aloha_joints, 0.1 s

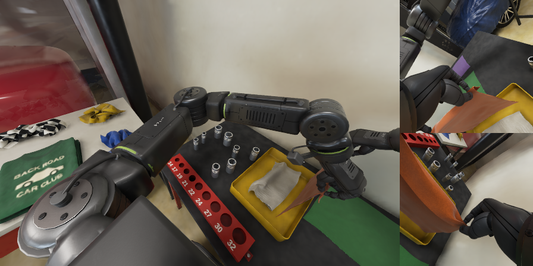R joints 97 44 -95 77 112 -54 -52, 630 -179 243, 25 -6 -97, 26 97 1, 0, tips 12 33 104, 14 47 105, 5 37 55, -9 35 48, -19 34 44. L joints 90 15 -80 101 95 -62 -23, 420 -122 263, 17 -5 -98, 26 97 -1, 0, tips 12 -34 103, 14 -45 104, 5 -38 53, -9 -36 47, -18 -35 43. Torso joints 676. Base. Head 36 44. Camera 121 47 601, 58 43 -69, 59 -81 0
[1.565, 0.264, -1.394, 1.763, 1.667, -1.075, -0.400, 0.00, 0.012, -0.034, 0.103, 0.014, -0.045, 0.104, 0.005, -0.038, 0.053, -0.009, -0.036, 0.047, -0.018, -0.035, 0.043, 1.687, 0.762, -1.655, 1.353, 1.959, -0.949, -0.904, 0.00, 0.012, 0.033, 0.104, 0.014, 0.047, 0.105, 0.005, 0.037, 0.055, -0.009, 0.035, 0.048, -0.019, 0.034, 0.044, 0.676, 0.000, 0.000, 0.000, 0.631, 0.762]

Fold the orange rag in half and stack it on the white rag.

[1.511, 0.299, -1.424, 1.787, 1.633, -1.042, -0.435, 0.00, 0.014, -0.045, 0.099, 0.016, -0.034, 0.099, 0.005, -0.038, 0.053, -0.009, -0.036, 0.047, -0.018, -0.035, 0.043, 1.656, 0.741, -1.697, 1.352, 1.955, -0.878, -0.909, 0.00, 0.013, 0.039, 0.102, 0.015, 0.041, 0.103, 0.005, 0.037, 0.055, -0.009, 0.035, 0.048, -0.018, 0.034, 0.044, 0.676, 0.000, 0.000, 0.000, 0.631, 0.762]
